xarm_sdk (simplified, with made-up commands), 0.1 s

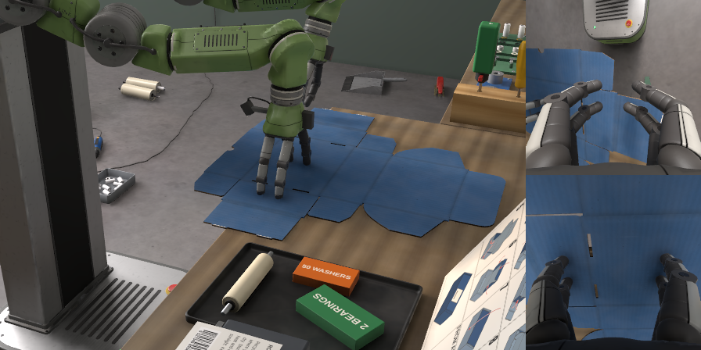R 511 -64 765, 0 -1 -100, 2 100 -1, 126, tips 19 -72 147, 18 75 146, -18 75 146, -18 -74 146. L 432 225 800, -14 -34 -93, -1 94 -34, 42, tips 18 34 146, 18 -24 144, -18 -24 144, -18 24 144. Base. Camera 933 -1233 1409, -33 82 -46, 93 38 1
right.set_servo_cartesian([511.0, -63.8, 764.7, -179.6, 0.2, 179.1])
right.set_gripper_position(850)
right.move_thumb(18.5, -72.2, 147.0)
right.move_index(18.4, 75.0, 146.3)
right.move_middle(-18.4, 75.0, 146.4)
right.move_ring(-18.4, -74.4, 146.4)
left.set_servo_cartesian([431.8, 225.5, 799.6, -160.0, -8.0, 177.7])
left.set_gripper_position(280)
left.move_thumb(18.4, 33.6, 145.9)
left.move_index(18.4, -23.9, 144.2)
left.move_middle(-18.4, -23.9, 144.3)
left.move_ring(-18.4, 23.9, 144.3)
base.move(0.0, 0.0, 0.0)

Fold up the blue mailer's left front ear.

right.set_servo_cartesian([510.2, -63.4, 755.4, -179.3, 0.1, 178.7])
right.set_gripper_position(784)
right.move_thumb(17.5, -65.2, 150.0)
right.move_index(18.4, 70.3, 148.1)
right.move_middle(-18.4, 70.4, 148.1)
right.move_ring(-18.4, -73.6, 146.7)
left.set_servo_cartesian([421.8, 221.5, 795.5, -155.7, -9.5, 177.0])
left.set_gripper_position(405)
left.move_thumb(18.4, 37.9, 146.8)
left.move_index(18.4, -38.2, 146.6)
left.move_middle(-18.4, -37.4, 146.5)
left.move_ring(-18.4, 37.3, 146.5)
base.move(-0.2, -0.1, 0.0)
